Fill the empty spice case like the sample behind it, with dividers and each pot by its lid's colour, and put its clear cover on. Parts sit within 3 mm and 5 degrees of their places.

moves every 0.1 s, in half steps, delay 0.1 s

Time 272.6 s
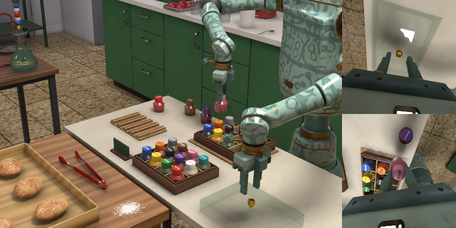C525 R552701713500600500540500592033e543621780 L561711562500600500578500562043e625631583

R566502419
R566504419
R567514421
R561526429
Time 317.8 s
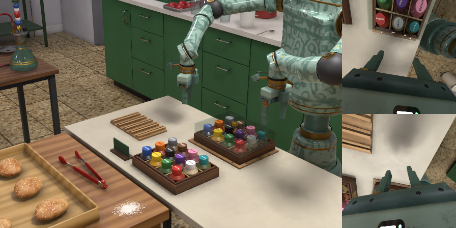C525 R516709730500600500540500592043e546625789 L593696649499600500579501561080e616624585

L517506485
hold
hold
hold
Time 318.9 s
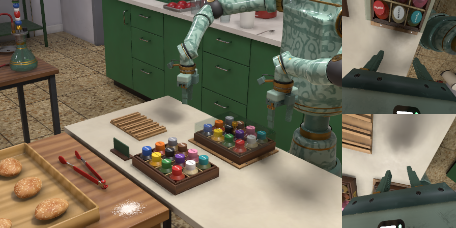C525 R516709730500600500540500592043e546625789 L596696646500600500579500561080e623624582

done
